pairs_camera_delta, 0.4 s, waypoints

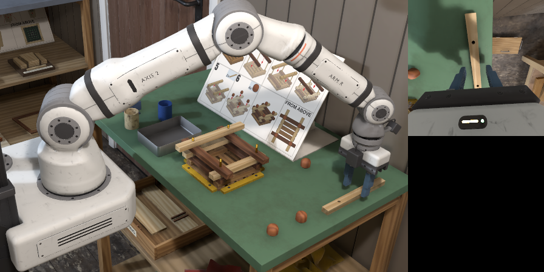R 372 122 1334, -4 85 52, 60 44 -67, 45. Base. Camera 828, 3 -85 -53

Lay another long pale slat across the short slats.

position x=+0 y=+18 z=+12 rotation rx=+0.0 ry=-0.1 rz=+0.0 grip=-38
